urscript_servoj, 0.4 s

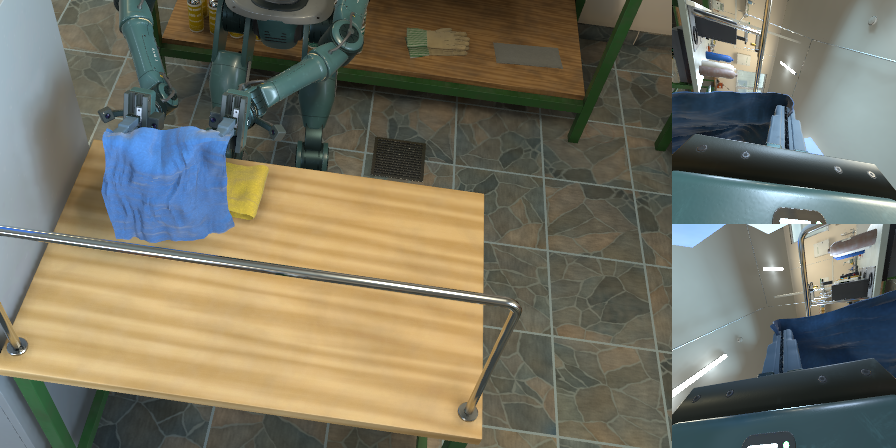R joints 93 9 -110 37 -32 -46 45, 821 -157 1157, 90 -7 42, 42 -3 -91, 2. L joints 78 -1 -66 40 -63 -36 29, 792 20 1157, 90 -10 43, -42 5 91, 2. Torso joints 332. Base. Camera 1774 271 2210, -61 -1 -79, -11 99 7
servoj([1.6157, 0.1506, -1.9262, 0.6505, -0.5526, -0.8097, 0.7829]) # right
rq_move(251) # right
servoj([1.3583, -0.0149, -1.1582, 0.6948, -1.1068, -0.6212, 0.5118]) # left
rq_move(251) # left
set_torso([0.332])
set_base([0.000, 0.000, 0.0000])

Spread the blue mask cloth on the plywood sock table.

rq_move(254) # right
servoj([1.3585, -0.0150, -1.1580, 0.6946, -1.1057, -0.6207, 0.5097]) # left
rq_move(252) # left
